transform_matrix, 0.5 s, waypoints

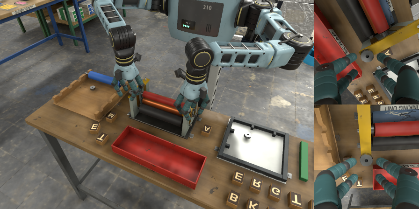R 529 -113 968, 0 0 -100, 2 100 0, 36, tips 19 -26 131, 19 26 131, -19 26 131, -19 -26 131. L 516 133 967, 0 0 -100, -88 48 0, 36, tips 19 27 131, 19 -26 131, -19 -26 131, -19 26 131. Base. Camera 1025 273 1469, -65 -35 -67, -46 89 -1
right matrix: -1.000 0.020 0.001 0.529 0.020 1.000 -0.001 -0.113 -0.001 -0.001 -1.000 0.968; gripper: 0.036; thumb: 0.019 -0.026 0.131; index: 0.019 0.026 0.131; middle: -0.019 0.026 0.131; ring: -0.019 -0.026 0.131
left matrix: -0.482 -0.876 0.001 0.516 -0.876 0.482 0.001 0.133 -0.001 0.000 -1.000 0.967; gripper: 0.036; thumb: 0.019 0.027 0.131; index: 0.019 -0.026 0.131; middle: -0.019 -0.026 0.131; ring: -0.019 0.026 0.131
base: 0.000 0.000 0.000

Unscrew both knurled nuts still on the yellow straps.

right matrix: -1.000 0.020 0.000 0.529 0.020 1.000 -0.001 -0.113 0.000 -0.001 -1.000 0.961
left matrix: -0.485 -0.875 0.003 0.515 -0.875 0.485 0.000 0.133 -0.002 -0.002 -1.000 0.960; thumb: 0.019 0.027 0.130; ring: -0.019 0.025 0.131
